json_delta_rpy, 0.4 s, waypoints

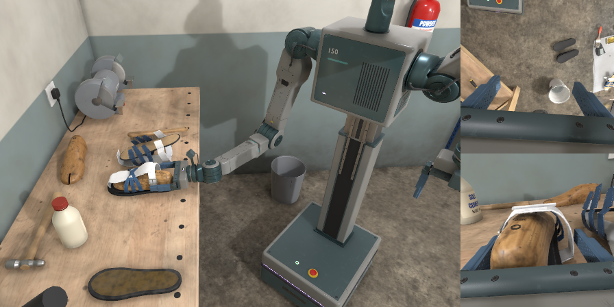R 651 -456 47, 69 -72 -8, -72 -69 0, 110. L 450 379 312, 0 0 -100, 0 100 0, 110. Camera 1165 358 856, -60 -52 -61, -66 75 0

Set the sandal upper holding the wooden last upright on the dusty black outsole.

{"right": {"position": {"x": -21.0, "y": 22.3, "z": 7.0}, "rotation": {"roll": -0.4, "pitch": -0.1, "yaw": 0.0}}, "left": {"position": {"x": 0.1, "y": 0.4, "z": -0.1}, "rotation": {"roll": 0.1, "pitch": 0.0, "yaw": 0.0}}}
